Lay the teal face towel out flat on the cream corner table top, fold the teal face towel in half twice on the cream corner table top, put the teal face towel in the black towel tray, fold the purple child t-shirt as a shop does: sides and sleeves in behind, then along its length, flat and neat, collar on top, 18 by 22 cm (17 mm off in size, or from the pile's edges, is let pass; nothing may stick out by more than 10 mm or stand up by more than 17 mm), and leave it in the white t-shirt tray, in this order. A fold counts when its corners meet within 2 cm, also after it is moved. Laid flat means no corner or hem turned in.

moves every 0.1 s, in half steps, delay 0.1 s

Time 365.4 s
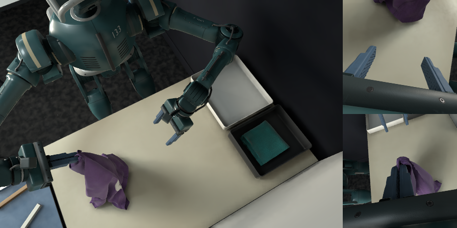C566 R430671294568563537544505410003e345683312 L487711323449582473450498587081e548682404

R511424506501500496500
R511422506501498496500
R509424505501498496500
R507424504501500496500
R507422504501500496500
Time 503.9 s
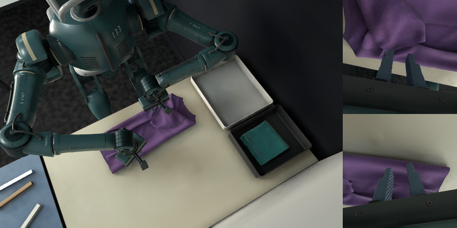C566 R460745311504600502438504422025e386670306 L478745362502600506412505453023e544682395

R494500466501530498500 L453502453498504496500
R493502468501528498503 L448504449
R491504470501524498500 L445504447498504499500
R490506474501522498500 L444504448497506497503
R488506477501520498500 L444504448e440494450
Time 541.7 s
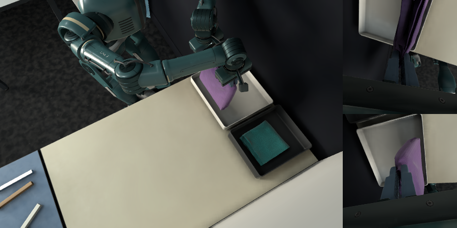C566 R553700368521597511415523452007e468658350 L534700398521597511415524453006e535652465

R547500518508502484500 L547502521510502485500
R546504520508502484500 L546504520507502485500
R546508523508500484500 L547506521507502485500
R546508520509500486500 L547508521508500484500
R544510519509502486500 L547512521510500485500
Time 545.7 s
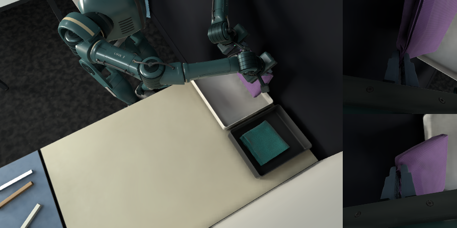C566 R590709386561573532436569466006e482675363 L572709416561572532436569466006e539653472

R518512510503500490500 L520512511505500491500
R518514510505500491500 L518514510505500491500
R517516511505500491500 L515516510504500493500
R516516508504500493500 L514516509504500493500
R515518507504500493500 L514516509504500493500
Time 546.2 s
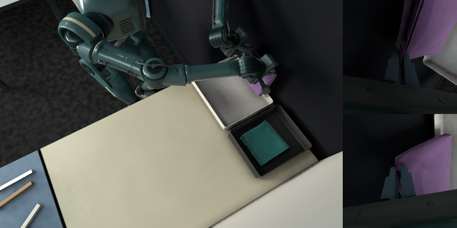C566 R595712388566567535441575469006e483679366 L576713419566567535441575469006e540655472

R512514507 L511514506502500494500
R508510506503500497500 L509510505501500496500
hold
hold
hold
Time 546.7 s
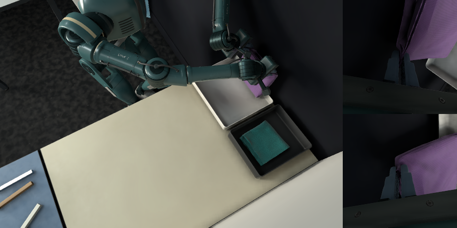C566 R597715390568563537444578470006e485682369 L579716420569563536445578470006e541657472

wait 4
R497504497 L497504497
R492510494 L491510495502500501500
R486518491 L485516493500500503500
R482520490499500502500 L482520490e496504486
R479520488 L479522488499498502500
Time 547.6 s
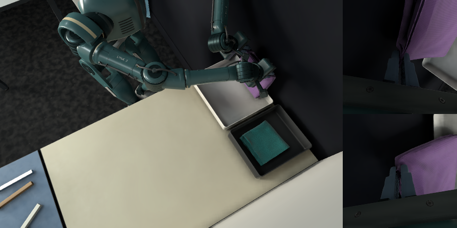C566 R595718388568563536444577470006e483684365 L576718419568564536444577470006e541658471

R477520487499500502500 L477520487497498503500
R477520487499500502500 L476518488499500504500
R478516489497500503500 L476516488
R476516488 L476516488499500502500
R475516487500500503500 L476516488497500503500
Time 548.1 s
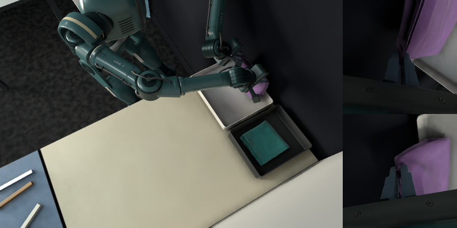C566 R589723385567566535442575469006e478685357 L570724416566566536442576469006e539660467

R476518488500500503500 L476518488
R479518488499500502500 L477518487
R479520488499500502500 L477520487499500502500
R479520488499500502500 L479520488497500503500
R479520488497500503500 L480520489
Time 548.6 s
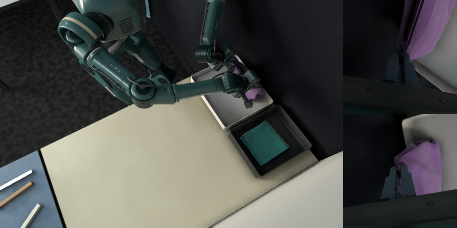C566 R583728382566567535441574468006e473686351 L564728413565567535441574468006e538664463

R479522488 L480522489500500503500
R479524491500500503500e484500484 L479522491500500503500
R480522489 L480520489499500502500e491506485
R485514493 L484518492499500502500
R488514493499500502500 L489512494
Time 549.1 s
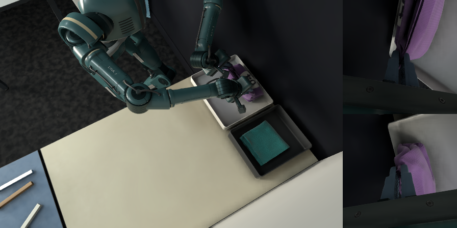C566 R578734379564569534439573468006e469687347 L559734410564569534439572468006e537667459

L494508498
hold
hold
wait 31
R496504499 L497504497
R491508495 L491508495
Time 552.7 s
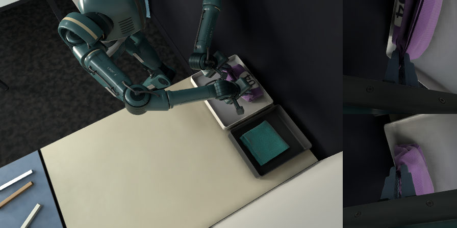C566 R576735378564569534439572467006e468688346 L557736409563569534439572468006e536668458

R486514491 L486514491
R484518492 L485518490499500502500
R482520490499498502500 L484520492
R482520490 L482520490
R485520490500500503500 L483520489499500502500
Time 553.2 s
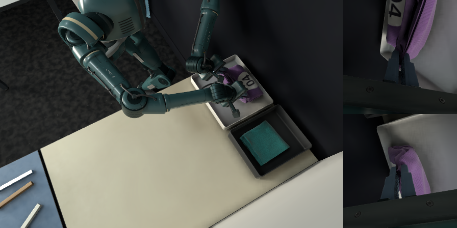C566 R573739377564569534439572467006e465689343 L554739407563570534438571467006e535671455

R485522490 L485522490
R485522490 L485522490
R485520490 L485520490
R486522491499500502500 L486522491499502502500
R486524491 L486522491
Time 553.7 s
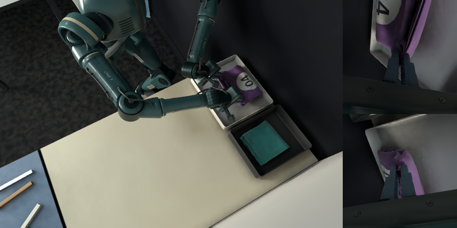C566 R568745373563570534438571467006e461692341 L549746404562571534438571467006e533675452

R486522491499500502500 L486522491499500502500
R486522491 L486522491
R489518494 L491518492499500502500
R493514496 L494514495
R497506497 L497508497
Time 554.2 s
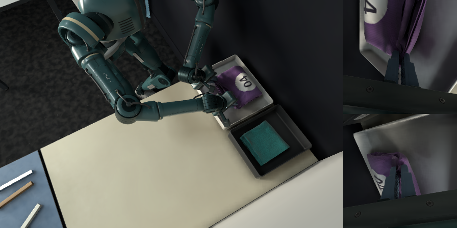C566 R564751371562571533437570466006e459694339 L546751402562572532437570466006e531679449

hold
hold
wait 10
R498502499 L498502499
R495504496 L496504499501500498500
R494508495 L494506498
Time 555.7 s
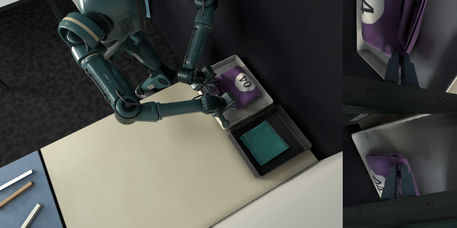C566 R564752371562571533437570466006e458694339 L545753401561572532436569466006e530680449

R494510495 L494508495501500498500
R493510496501500498500 L494510495501500498500
R493508496 L493510496501500498500
R493510496501500498500 L493510496501500498500
R494508495 L494508495500500497500
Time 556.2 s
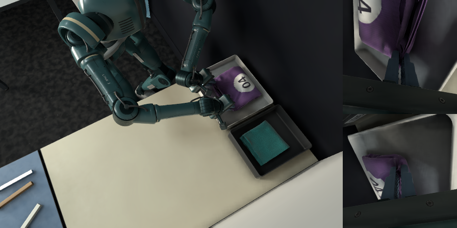C566 R562754370562571533438571466006e456696338 L543755400563571533438571467006e528682447

R494506495501500498500 L495506496
R497504497 L497506497501500498500
hold
hold
hold
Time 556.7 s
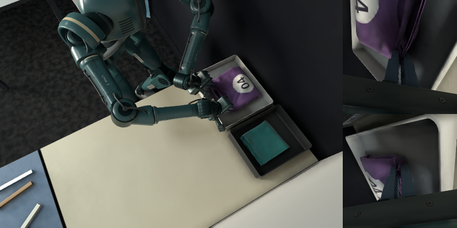C566 R561756369563570534438571467006e455697338 L542756400564569534439572468006e527684445

hold
R497502500 L499500502
hold
R496502502 L499500504
R495502503 L499502504500498500500e498492499
R495502503501502498500 L499502504e498492499
R495502503 L499502504e502498501
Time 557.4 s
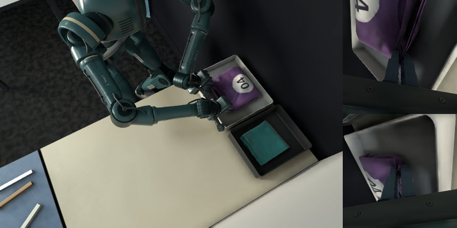C566 R560756369563570534438571467006e454697337 L542757400563569534439572467006e527683445

R495502503 L499502504e505502507
R497500500 Le505500504
L499500502
hold
hold
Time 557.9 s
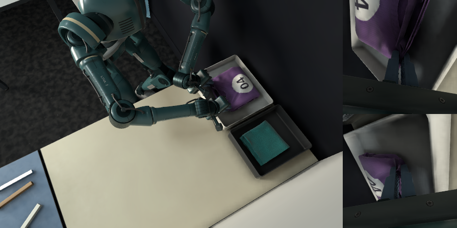C566 R559756370564569534439572468006e453697337 L542757401563569534439572467006e527683446

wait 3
R500500500500498500515 L500500500499500502516
hold
R498502499
hold
R497498497 L498498499
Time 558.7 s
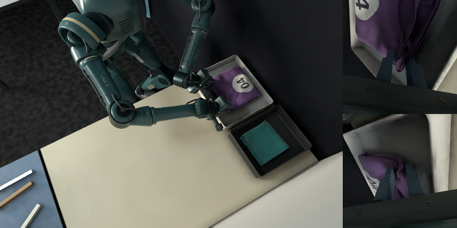C566 R559756370563569534439572467021e453697337 L542757401563570534438571467022e528683446

R494494498 L495496496
R491490495 L491492495
R488490495 L489490494
R489490494 L487488494
R489488494 L487488494
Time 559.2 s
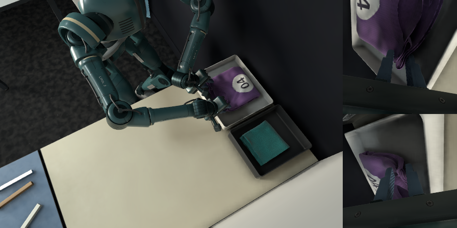C566 R557755369563569534439572467021e451696335 L540755400563570534438571467022e527683445

R489486494 L488488493
R488488493 L489490494
R489488494 L489488494
R489488494 L489488494
R488488495 L489488494
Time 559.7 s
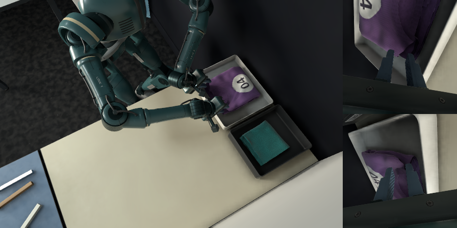C566 R554751367563569534439572467021e448694333 L537752398563570534438571467022e525681444

R488488495 L489488494
R489486494 L489486494
R489486494 L488486495
R489486494 L488486495
R491488495 L491488495
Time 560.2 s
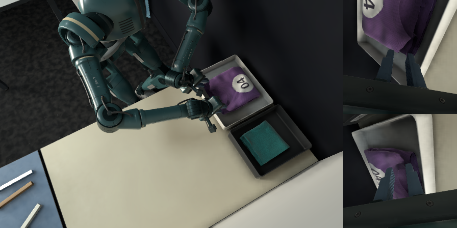C566 R551747365563569534439572467021e444692331 L533748397563570534438571467022e524680443

R494490495 L493490496
R495492496 L495494496
L497496497
hold
hold
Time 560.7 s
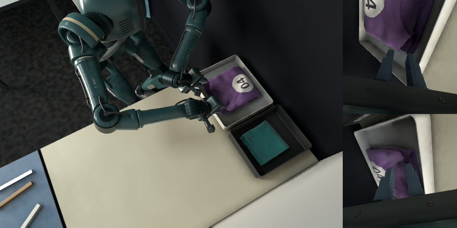C566 R549745364563569534439572467021e442691330 L532746396563570534438571467022e523679442

hold
R500492500497500503505 L502492501499502502504
R500480500495502506518 L502482501497502503517
R502468501495500509500 L500470503495500509500e513470513
R504464501494500513525 L502464504494500513522e521470522
R507460501492500516500 L506460505492500516500e527472530
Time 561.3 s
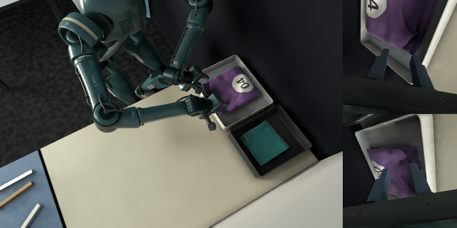C566 R549741364560573532436568466039e444687330 L532742396561573532436569466039e525675444

R509462502489500520530 L506462508490500518530
R512462502489500520500 L509462508489500520500
R513464503489500520525 L511466509489500520525
R513474503490500518500 L511474509492500516500
R512482502493500512500 L509482508494500513500
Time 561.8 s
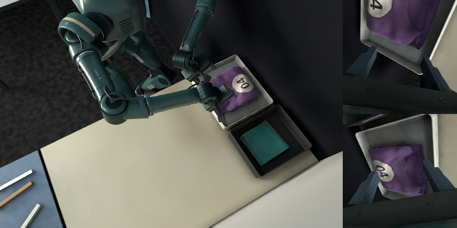C566 R552731365547585525425553460083e453678334 L534732398547585524425553460083e533669454

R504492501498500506500 L505490504
R500498500 L500498500499500502500
hold
hold
hold
L500500500
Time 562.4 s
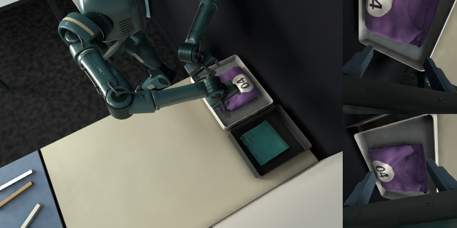C566 R553729365541588522422547459090e457675337 L535729399542588522422547459090e536668457

R506500502500500500489 L506500502501500498490
R515502510500500497500 L516502508
R524506518502500494470 L528506513501500496472
R535510524504500493500 L540508518502500491500
R541510526504500493471 L546510520503500490472
R544512529504500493500 L547512521504500493500
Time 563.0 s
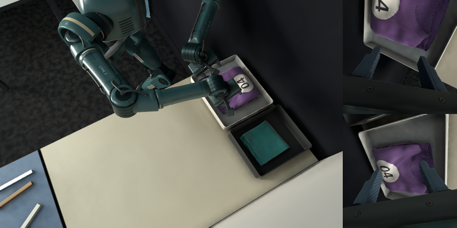C566 R558730368544586523424550459063e461677339 L541730402545586523424551459062e537668460

R542514527504500493475 L546514520504500493476e509498515
R541516526504500493500 L546516520502500491500
R539516525504500493483 L546516520501500493483
R538518526504500493500 L546518520501500493500
R538518526502502494491 L543520517501502493490
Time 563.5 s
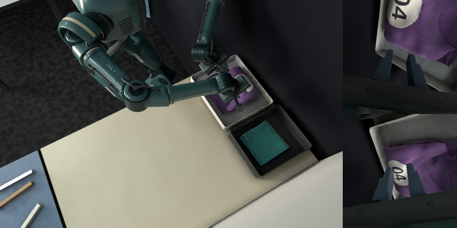C566 R569733375550583526427556461025e469682346 L553734407551582525428557461025e540669465

R536522525501500496500 L543522517
R536522525501500496496 L543522517501500496497
R536526525504500495500 L543524517499500494500
R535528524503500497495 L538528516499502494494
R532530524501500496500 L538530516
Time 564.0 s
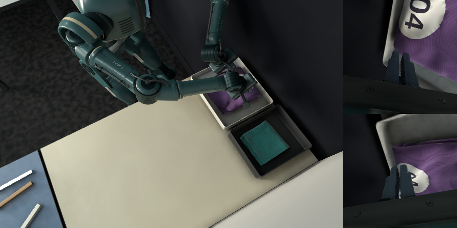C566 R579739382553580528430560462004e477687356 L565740412556579525431561462006e543672469

R527526520 L535526514500500497500
R520522514 L526520509498500496500
R514512509 L515514504
hold
R502502501
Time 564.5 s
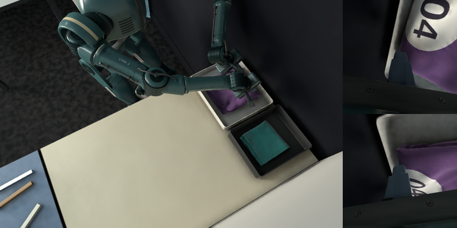C566 R587746387555578529431562463000e482692366 L574747415559577524433563462000e544676472

hold
hold
R498502499 L500502500
R498506499 L498506499e498498496
R498510499 L498510499e496496492
R498512499 L498512499e498502496
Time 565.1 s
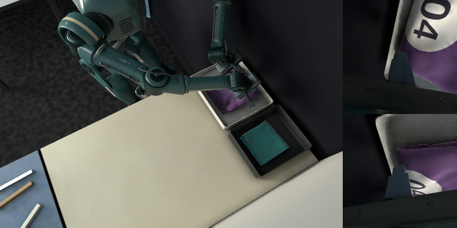C566 R587747388555578529431562463000e482693366 L574748415559577524433563461000e544676471

R498512499 L498510499
R500510500501500498500 L498510499
R499512502 L498512499
R498512499 L497512500
R498510499 L497512500
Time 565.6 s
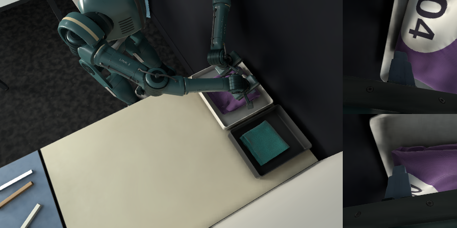C566 R587750387556578529432563463000e482694366 L574751415559577524433563461000e544677470

R498510499 L498512499
R498510499 L500510500
R498512499 L500510500
R500512500 L498512499
R499512502 L498512499
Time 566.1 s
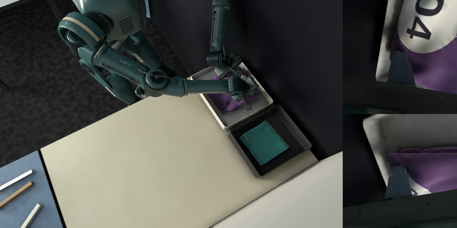C566 R586753387556578529432563463000e482696367 L573754415559577524433563461000e544679470

R497510500 L500510500
R498510499 L498510499
R498512499 L498512499
R500512500502500501500 L498512499
R498512499 L497512500
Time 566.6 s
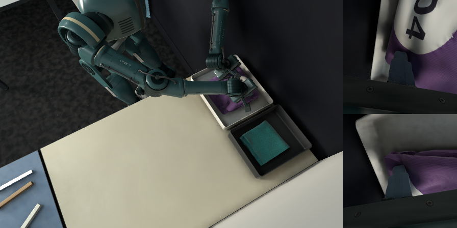C566 R586756387556578529432563463000e482698367 L573757415559577524433563461000e543681469

R497512500 L497512500
R498514499 L498512499
R498516499 L498516499
R500502500500500500500 L500502500500500500500
L500500500500500503500
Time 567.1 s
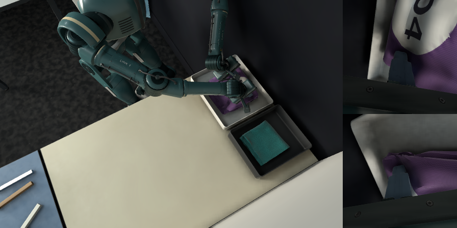C566 R586758387556577530432564464000e482699368 L573758414559577524433564461000e543682468

hold
hold
hold
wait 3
R498498499499500502500 L498498499
R497494497 L496492499
